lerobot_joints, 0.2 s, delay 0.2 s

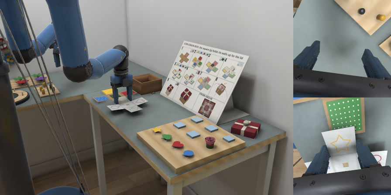R joints -24 0 94 0 -93 128, 404 -74 31, 0 0 -100, 97 -24 0, 60. L joints 29 -4 115 0 -111 -15, 361 373 128, 0 0 -100, -25 97 0, 94. Torso joints 752. Base. Camera -368 -1041 533, 64 67 -37, 71 -70 -3
{"right_j1.pos": -23.8, "right_j2.pos": -0.4, "right_j3.pos": 93.8, "right_j4.pos": -0.2, "right_j5.pos": -93.5, "right_j6.pos": 127.9, "right_grip.pos": 63, "left_j1.pos": 29.4, "left_j2.pos": -3.8, "left_j3.pos": 114.9, "left_j4.pos": 0.0, "left_j5.pos": -111.3, "left_j6.pos": -14.7, "left_grip.pos": 100, "t1.pos": 751.8, "forward.pos": 0.0, "left.pos": 0.0, "turn_left.pos": 0.0}

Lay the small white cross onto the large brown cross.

{"right_j1.pos": -23.8, "right_j2.pos": -0.4, "right_j3.pos": 94.7, "right_j4.pos": -0.2, "right_j5.pos": -94.4, "right_j6.pos": 127.9, "right_grip.pos": 59, "left_j1.pos": 29.4, "left_j2.pos": -3.8, "left_j3.pos": 114.9, "left_j4.pos": 0.0, "left_j5.pos": -111.3, "left_j6.pos": -14.7, "left_grip.pos": 100, "t1.pos": 751.9, "forward.pos": 0.2, "left.pos": 0.0, "turn_left.pos": 0.0}
